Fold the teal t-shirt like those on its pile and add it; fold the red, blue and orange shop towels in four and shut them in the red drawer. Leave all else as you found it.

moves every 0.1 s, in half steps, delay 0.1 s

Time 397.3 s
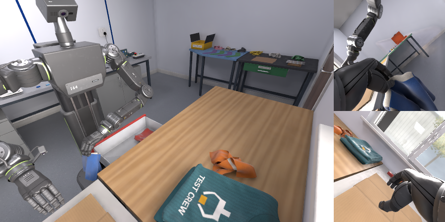C533 R414620312530594483582466453044t513511605i518568605m503568605r489568602l477570592e314559344 L401646384468586461555551566000t513463602i517450605m503451605r489456602l477454591e462613481

L527528535492500506500e529480523
L531524537492500506500e512496539
L533524540491500508500e489516556
L533520543491500508500e469530570
L534520544491500508500e458534574
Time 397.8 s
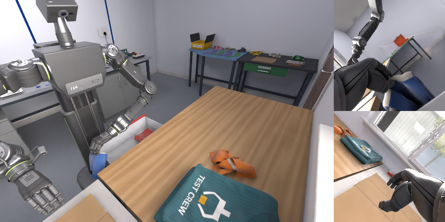C533 R414620312530594483582466453044t513511605i518568605m503568605r489568602l477570592e314559344 L407652391463582456552558563000t513463602i517450605m503451605r489456602l477454591e465612491

L536518546491500508500e456530573
L537518547489500509500e457524567
L537518547488500507500
L537518547489500506500
L536518546492500506500
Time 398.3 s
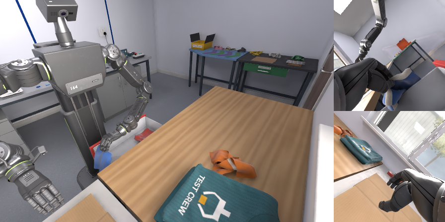C533 R414620312530594483582466453044t513511605i518568605m503568605r489568602l477570592e314559344 L414656400459577451549564559000t513463602i517450605m503451605r489456602l477454591e458616503

L534518544494500505500
L534518544495500504500
L534518544495500504500
L534518544495500504500
L532516541495500504500
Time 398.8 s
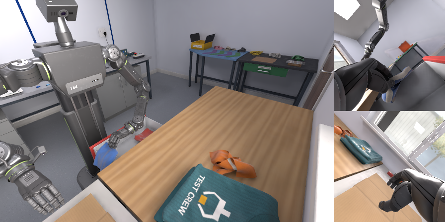C533 R414620312530594483582466453044t513511605i518568605m503568605r489568602l477570592e314559344 L422660410456572447546569556000t513463602i517450605m503451605r489456602l477454591e453617513

L521510529
L511504517
hold
L500500503
hold
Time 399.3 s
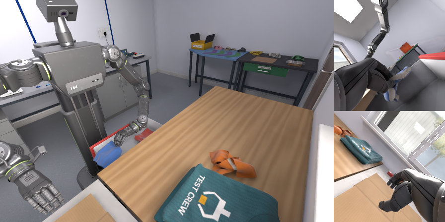C533 R414620312530594483582466453044t513511605i518568605m503568605r489568602l477570592e314559344 L426662414455571446545571555000t513463602i517450605m503451605r489456602l477454591e452617516

hold
hold
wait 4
L504510507502500499500
L507522512503500497500e504498499
L511532517505500496500
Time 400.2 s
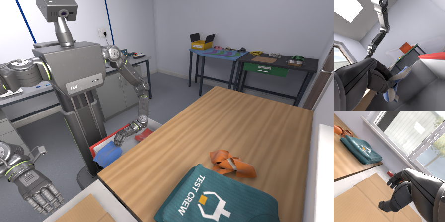C533 R414620312530594483582466453044t513511605i518568605m503568605r489568602l477570592e314559344 L426662414455571446545570555000t513463602i517450605m503451605r489456602l477454591e452617515

L514534517506500495500
L514534517506500495500
L513534518506500495500
L513534518506500495500
L513532518506500495500
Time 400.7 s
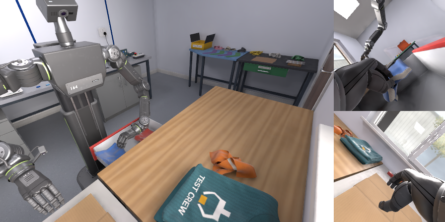C533 R414620312530594483582466453044t513511605i518568605m503568605r489568602l477570592e314559344 L429669417457575449547567558000t513463602i517450605m503451605r489456602l477454591e452617515

L513532518505500493500
L513534518506500492500
L514534520509500492500
L515532518509500492500
L514528517509500492500
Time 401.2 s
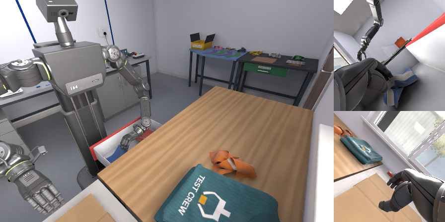C533 R414620312530594483582466453044t513511605i518568605m503568605r489568602l477570592e314559344 L432677421461579453551561561000t513463602i517450605m503451605r489456602l477454591e452617515

L511524517509500492500
L510518515508500494500
L509512514506500495500
L506506511506500495500
L505504509e513492503
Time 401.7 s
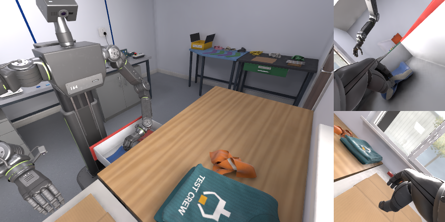C533 R414620312530594483582466453044t513511605i518568605m503568605r489568602l477570592e314559344 L434682424464583458553555564000t513463602i517450605m503451605r489456602l477454591e453617515

L504502507503500497500
hold
hold
hold
L508482494
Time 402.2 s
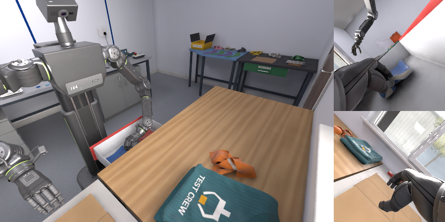C533 R414620312530594483582466453044t513511605i518568605m503568605r489568602l477570592e314559344 L435683425466585460554553565000t513463602i517450605m503451605r489456602l477454591e454615516

L514468486502500499500
L519462482503500497500i500511496
L518466485
L514474488503500497500
L508484491
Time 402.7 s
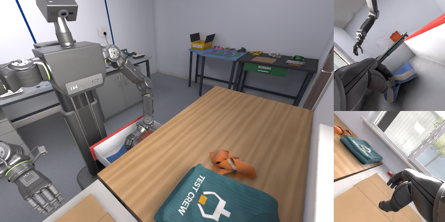C533 R414620312530594483582466453044t513511605i518568605m503568605r489568602l477570592e314559344 L439676422467586461555551566000t514463602i518451605m503451605r489456602l477454591e459613515

L502496496
L500508500
L497518503t501486494
L495522504
L491522505
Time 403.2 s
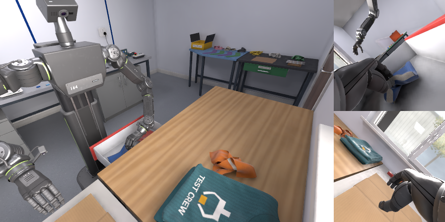C533 R414620312530594483582466453044t513511605i518568605m503568605r489568602l477570592e314559344 L439678422467586462555551567000t514463602i518450605m503451605r489456602l477454591e458614514

L491518508
L488516510m500505498
L486514512500500497500
L482512515i499512496
L477510516
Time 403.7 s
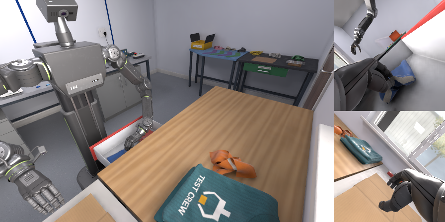C533 R414620312530594483582466453044t513511605i518568605m503568605r489568602l477570592e314559344 L436682423468587462555550567000t513463602i517450605m503451605r489456602l477454591e456615515

L477508519m501506498
L475506520r500501500l500501500
L482502515
Lt502485493
hold
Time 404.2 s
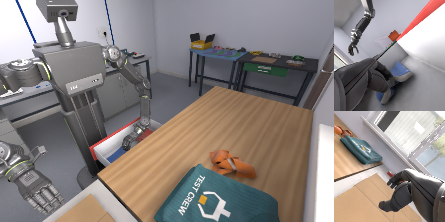C533 R414620312530594483582466453044t513511605i518568605m503568605r489568602l477570592e314559344 L432683426468587462556550567000t513463603i517451605m504451605r489457602l477455591e454615517

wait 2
Lt501487494i500511496
Lt500495498i500507498m500503499r500497500l500497500
L501500502t499506501i500499499m500498500r500492500l499492500
Lt499510502i500497500m500496500r500492500l500493500
Lt499510502r500494500l500494500
Lt500506501
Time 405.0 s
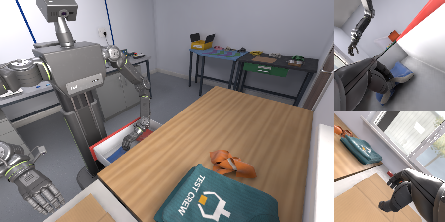C533 R414620312530594483582466453044t513511605i518568605m503568605r489568602l477570592e314559344 L432683426468587462556550567009t513470604i517449605m504449605r489449602l477448591e454615517

Lt500502500
hold
L501498502t500503500i500497500m500497500r500496500l500496500
hold
L503498503t500505500i500495500m500496500r500495500l500495500e507496499
L503498503t500504500i500496500m500496500r500496500l500496500
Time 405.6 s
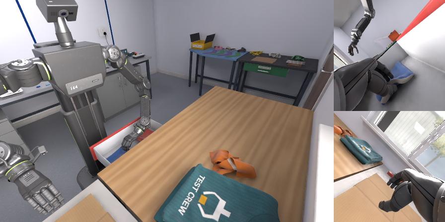C533 R414620312530594483582466453044t513511605i518568605m503568605r489568602l477570592e314559344 L432683426468587462556550567019t512476605i517445605m504445605r489444602l477443592e454615517

L504498505t500504500i500496500m500496500r500497500l500497500
L506498508503500497500
L510496509505500496500r500499500l500499500
L514494514506500495500r500499500
L517494517506500495500t500501500i500499500m500499500r500499500l500499500
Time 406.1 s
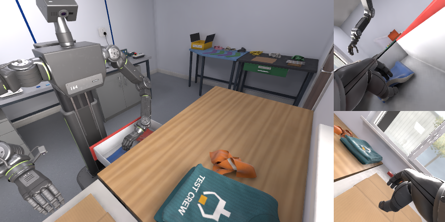C533 R414620312530594483582466453044t513511605i518568605m503568605r489568602l477570592e314559344 L434683428470588463556548568028t512481605i517441605m504441605r489441602l477439592e456613518

L518494522506500495500
L517492520506500495500m500499500r500499500l500499500
L517490520506500495500l500499500
L515486518508498494500t501502500i500498500m500498500r500498500l500498500
L514480514508496494500
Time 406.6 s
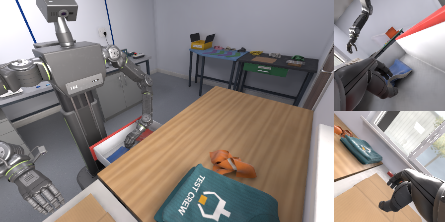C533 R414620312530594483582466453044t513511605i518568605m503568605r489568602l477570592e314559344 L437681431473590467558543570029t512481605i517440606m503440605r489439602l477438592e459610521

L512468514506494495500t500503500i500498500m500498500r500498500l500497500
L510458512506494495500t500502500l500498500
L509446511506494495500t500503500i500498500m500498500r500498500l500498500e535454520
L508438509506492495500t500502500r500498500
L508434509507492496500t500503500i500497500m500497500r500497500l500498500
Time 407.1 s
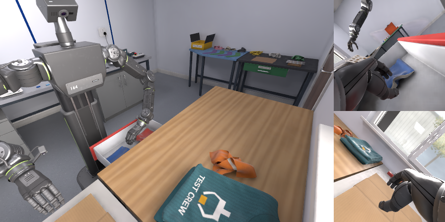C533 R414620312530594483582466453044t513511605i518568605m503568605r489568602l477570592e314559344 L440673434479593471557536574036t513485605i517437606m503436605r489436602l477434592e466601526

L509434511507492496500t500502500m500498500
L510438509507490496500l500498500
L512442511506482498500
L516444510506476498500r500499500
L520444509504472499500
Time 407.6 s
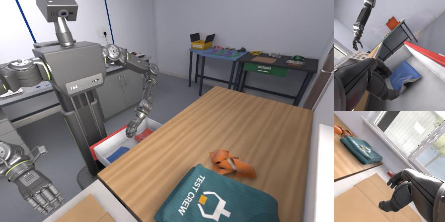C533 R414620312530594483582466453044t513511605i518568605m503568605r489568602l477570592e314559344 L443661436483595475552530580040t512487605i517434606m503434605r489434602l477432592e471593530

L524444506504472499500t500501500i500499500m500499500
L525444505504470499500
L528444503504470499500l500499500
L531446503504470499500
L535446502506470498500t500501500i500499500m500499500r500499500
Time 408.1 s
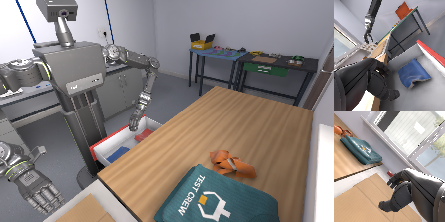C533 R414620312530594483582466453044t513511605i518568605m503568605r489568602l477570592e314559344 L448649437490597476534526590042t512488605i517434606m503433605r489433602l477432592e471584536

L538446502506470498500
L543446501505470496500l500499500
L543446501503470497500
L535456502503476497500
L521472501
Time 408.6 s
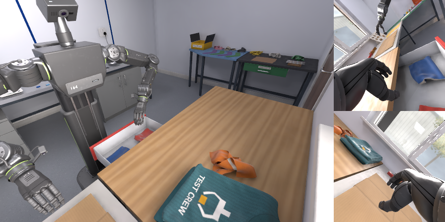C533 R414620312530594483582466453044t513511605i518568605m503568605r489568602l477570592e314559344 L457638437497598478514522597043t512489605i517433606m503433605r489432602l477430592e471579540

hold
L503496500500498500500
hold
L498500501
R501498502m500499501 L501500504
R514502501503502503500 L519496513499492498500
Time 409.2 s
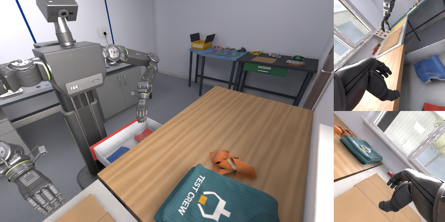C533 R415620312530594483582466453044t513511605i518568605m503568605r489568602l477570592e314559344 L460635437498598479508521597043t512489605i517433606m503433605r489432602l477430592e471578541

R530504501504506505500t500501500m500501500r500499500l500499500 L539490525496486498500
R541506502505508506500i500499500m500500499 L554486533494480499500
R545506504506508508500m500499500e555502478 L562486537494478499500l500501500
R545506504505508509500m500499500 L562486537494476499500
R545506504505510509500m500501500r500499500 L562484537495476497500
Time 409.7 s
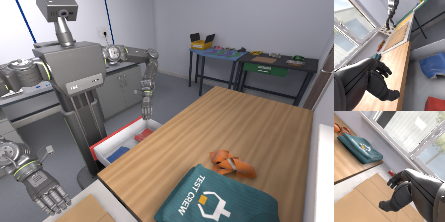C533 R420621312526595485581470449043t513512605i518567605m503567605r489568602l477569592e320560341 L468633442501597477498523597044t512489605i517433606m503433605r489432602l477430592e470571545

R544506503505510509500m500499500 L561484535495476497500
R545506504506510508500t500501500m500499500l500499500 L561484535495478497500t500499500i500501500m500501500r500501500
R545506501505508506500i500499500 L561484535493478498500
R545506504505508506500i500499500 L561484535493478498500
R544506503506508508500 L559486537493476498500
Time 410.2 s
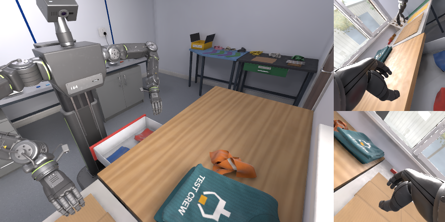C533 R431623313519598488579478442041t513513605i518567605m504566605r489567602l477568592e334561337 L483629450507596473480528594042t512488605i517433606m503433605r489433602l477431592e469557549

R544506503506510508500r500499500 L561486535494476499500
R545506501505510509500i500499500m500499500 L561484535494476499500
R547506503504510507500t500501500m499500500l500499500 L562484537493476498500
R547506503504508507500m500499500 L560484538495476497500
R544506503505508506500r500499500 L560484538495476497500t500499500i500501500l500501500
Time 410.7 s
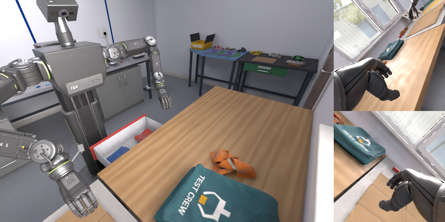C533 R441625313512599491576485436040t513513605i518566605m503566605r489566602l477568592e347562336 L497626457513595470465532588042t512488605i517434606m503433605r489433602l477431592e467550550

R544506503506508508500 L559484537495476497500m500501500
R544506503506510508500t500501500 L559486537493476498500
R544506503505510509500i500499500e565498506 L561486535493476498500
R541506502504508507500e563498507 L558486535494478499500
R528504503504506505500 L539488525496484498500
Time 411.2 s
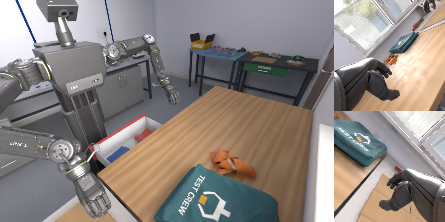C533 R450627314506600495572492431038t513514605i518565605m503565605r489565602l477567592e357563336 L509624464519593469452536580040t512487605i517434606m503434605r489433602l477432592e465548552

R514502501 L520492515499492498500
hold
L498498501
hold
hold
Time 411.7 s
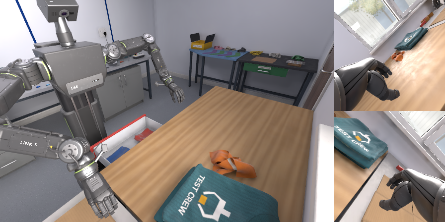C533 R453627314504600497571495429038t513514605i518565605m503565605r489565602l477567592e362562337 L514622467521593469447537576040t512487605i517434606m503434605r489433602l477432592e465548552

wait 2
R497498500
R496498498 L496498501
hold
L496500501
hold
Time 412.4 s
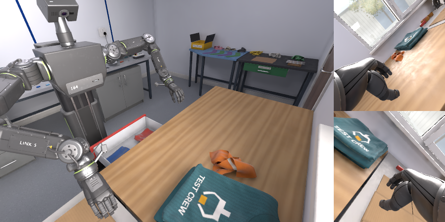C533 R453627314504600497571495429038t513514605i518565605m503565605r489565602l477567592e362562337 L514622467521593469447537576040t512487605i517434606m503434605r489433602l477432592e465548552

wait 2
B500502500
B501507500
B503514500
B505522500
B506530501
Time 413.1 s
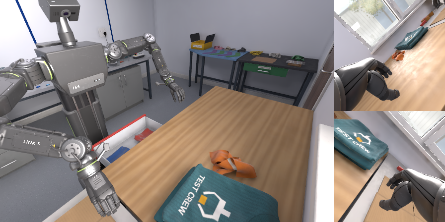C533 R456627316504600497571495429038t513514605i518565605m503565605r489565602l477567592e364562339 L517622469522593470447537576040t513487605i517434606m503434605r489433602l477432592e467548554

B507537501
L501500504 B508543500
B510549500
B511554501
B511558501
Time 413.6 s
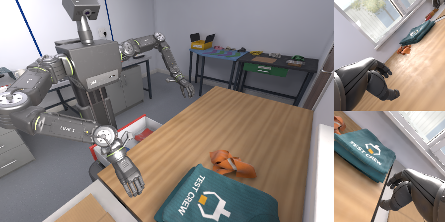C533 R477627333504600497571495429038t513514605i518565605m503565605r489565602l477567592e386562356 L537622486522593469447537576040t512487605i517434606m503434605r489433602l477432592e488548572

B512562501
B512565501
B513566501
B513567500
B513567500
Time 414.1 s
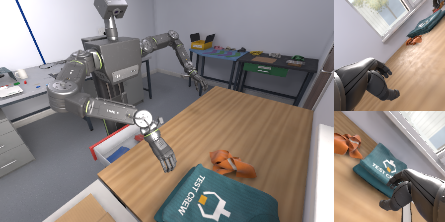C533 R505627356504600497571495430038t513514605i518565605m503565605r489565602l477567592e414562379 L565622509522593469446538576040t512487605i517434606m503434605r489433602l477432592e515548595

B512566501
B512563501
B512561501
B511557501
B510553501
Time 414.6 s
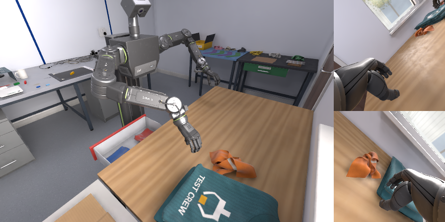C533 R532627378504600497571495430038t513514605i518565605m503565605r489565602l477567592e440562401 L592622532522593469446538575040t512487605i517434606m503434605r489433602l477432592e541548617

B509547500
B508541500
B507535501
B506528501
B504520500
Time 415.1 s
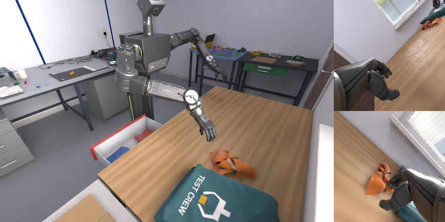C533 R549627392504600497571495430038t513514605i518565605m503565605r489565602l477567592e457562415 L608622546522593469446538575040t512487605i517434606m503434605r489433602l477432592e557548631

R496500498 B502513500
hold
hold
hold
hold
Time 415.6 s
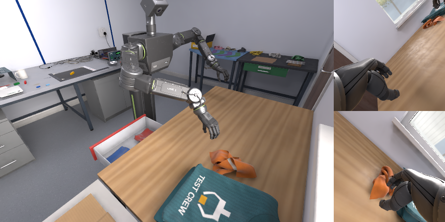C533 R551627394504600497571495430038t513514605i518565605m503565605r489565602l477567592e460562417 L610622548522593470446538575040t512487605i517434606m503434605r489433602l477432592e560548633

hold
hold
hold
hold
hold
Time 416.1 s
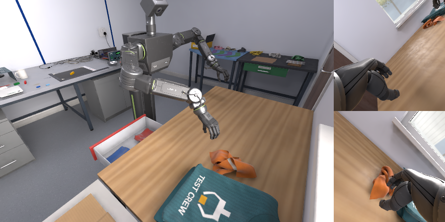C533 R551627394504600497571495430038t513514605i518565605m503565605r489565602l477567592e460562417 L610622548522593469446537575040t512487605i517434606m503434605r489433602l477432592e560548633

R505516493m500499500l500499500
R513532487501500502500m499500500r500499500
R517544483i500499500m500499500
R518548480501500502500i500499500m500500501l500499500
R516546482t500506499i500497500m500499500
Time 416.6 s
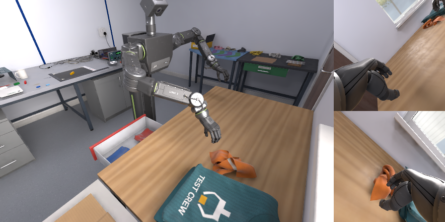C533 R553633392503600498571496430037t513514605i518564605m503564605r489565602l477566592e463565418 L610622548522593470446537575040t512487605i517434606m503434605r489433602l477432592e560548633

R515544483501500502500t500501500i500499500r500499500l500499500
R511540486
R511538486m500499500
R511538488501500502500
R508536488t500501500r500499500l500499500
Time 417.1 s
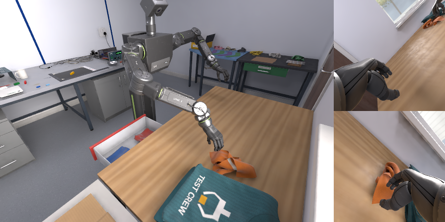C533 R557643388501600499571498430035t513516605i518563605m503563605r489564602l477565592e471571422 L610622548522593470446537575040t512487605i517434606m503434605r489433602l477432592e560548633

R506534492t500501500
R505532493500502500500
R502530496501502502500i500499500m500499500
R500528497
R499528498
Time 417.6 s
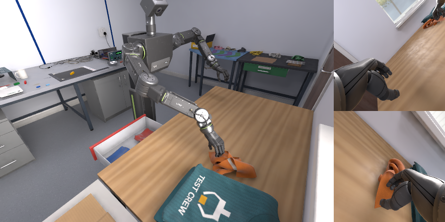C533 R558649387500600500571500430033t513516605i517562605m503563605r489563602l477565592e475575424 L610622548522593470446537575040t512487605i517434606m503434605r489433602l477432592e560548633

R500528500
R498524501
R497520500
hold
hold
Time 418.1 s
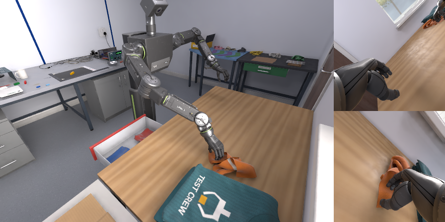C533 R559654387500600500571500430033t513516605i517562605m503562605r489563602l477565592e478578427 L610622548522593469446538575040t512487605i517434606m503434605r489433602l477432592e560548633

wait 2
Rt500502500i500499500m500499501r500499500l500498500
Rt500507499i500497500r500494500l500494500
Rt501514497i500493499m500498500
Rt501518495i500491498m500496499r500495500l500495500
Ri500492498r500497500l500497500
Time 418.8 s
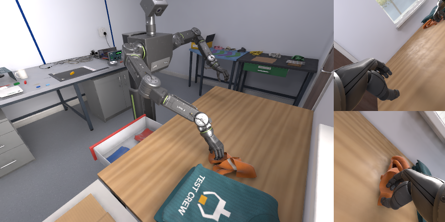C533 R559655387501600499571499430024t513523604i517559605m503560604r489558602l477560592e478579427 L610622548522593469446538575040t512487605i517434606m503434605r489433602l477432592e560548633

R494504502t500504499i500496499m500497500r500497500l500497500
Ri500498500m500498501r500497500l500497500
R493504504r500497500
R493504504m500499501l500498500e502494499
R491504505t500501500i500499500m500499501r500498500l500498500
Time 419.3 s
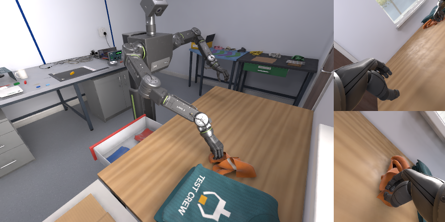C533 R559655387500600499571499430007t514533601i517551604m503556603r489554602l477555592e478579427 L610622548522593469446538575040t512487605i517434606m503434605r489433602l477432592e560548633

Rt500502500i500498500m500499501
R492504506t500506498i500496499m500498500
Rt500506498i500496499m500497500r500498500l500499500
Rt500502500i500498500m500498501l500498500
Rt500498502i500500501m500500502
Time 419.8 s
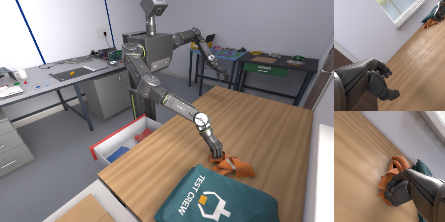C533 R558655387500600499571499430002t513536600i518549603m503553603r489551602l476553592e477577426 L610622548522593469446538575040t512487605i517434606m503434605r489433602l477432592e560548633

Rt500496502r500499500
R494504502t500496501i500501500
Rt500494501i500502500r500501500l500502500
Rt499495502i500503501m500503501l500501500
R494504502i500503501
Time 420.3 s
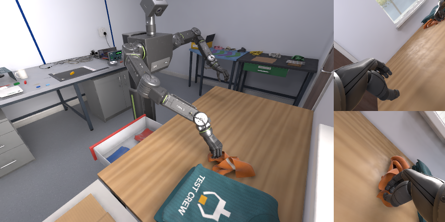C533 R558655388500600499571499430008t513531603i518550604m503552604r489550602l476552592e477577426 L610622548522593469446538575040t512487605i517434606m503434605r489433602l477432592e560548633

Rt500505499i500499500m500500501r500498500l501498500
Rt501513495i500495498m500498500
Rt502515494i500493498m500496500
Rt501509496m500498500l500499500
Rt501508497
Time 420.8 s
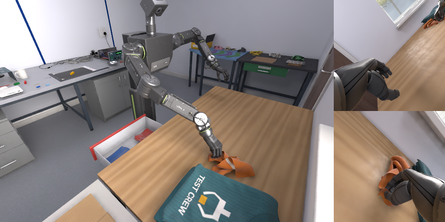C533 R558655388500600500571499430000t513537602i518549604m503551603r489548602l477550592e477577426 L610622548522593469446538575040t512487605i517434606m503434605r489433602l477432592e560548633

Rm500498500
Ri499495498r500499500l500499500
Rt501509496i499494498
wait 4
Rm500498500l500499500
hold
hold
hold
R494488502499496498500
R495474504496494495500
R497458505494494492500i500493498r500499501
R501450507492494491500
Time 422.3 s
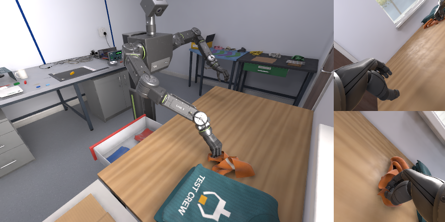C533 R557653388501600499572498431000t513537601i517549604m503550604r489547602l477548592e475576425 L610622548522593469446537575040t512487605i517434606m503434605r489433602l477432592e560548633

R499446508492492491500r500499500
R502444509492492491500t501509497m501498500
R503442510492492491500
R503442513492492491500
R504438515491492486500t502510496i499492497m500497499r500499500l500499500
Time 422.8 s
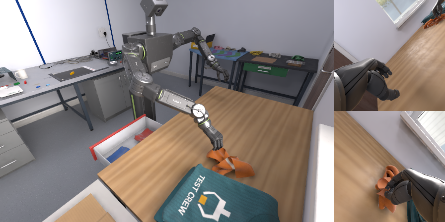C533 R559641390509599492575489435000t513538602i518549605m504550604r489546602l477548592e467571420 L610622548522593469446537575040t512487605i517434606m503434605r489433602l477432592e560548633

R504434517489490483500e466476487
R505428522488488482500l500499500
R505424525488488482500
R508422529489488480500
R510420531489488480500
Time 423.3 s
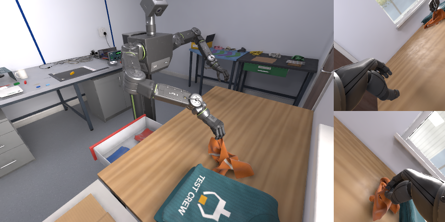C533 R560626394521597485578474443000t512538602i517549605m504550604r489545602l477547592e460566417 L610622548522593469446537575040t512487605i517434606m503434605r489433602l477432592e560548633

R512418534488488479500
R512416537486488480500
R512418537486488480500e483486495
R513418538488488479500e489484496
R516422539488488479500
